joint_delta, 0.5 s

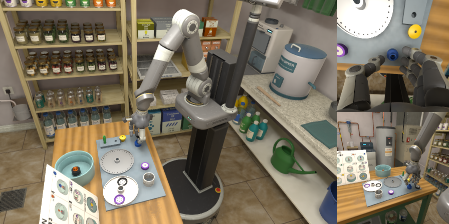R joints -9 18 -8 139 -8 22 98, 436 -7 72, 9 -6 -99, -16 -99 4, 42, tips 0 -34 176, 30 32 178, 0 32 178, -30 32 178. Torso joints 827. Base. Camera 846 909 987, -44 -68 -59, -86 50 7

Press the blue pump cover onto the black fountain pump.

R505540505502520449508475t500513500i500488500m500488500r500488500 B500500500
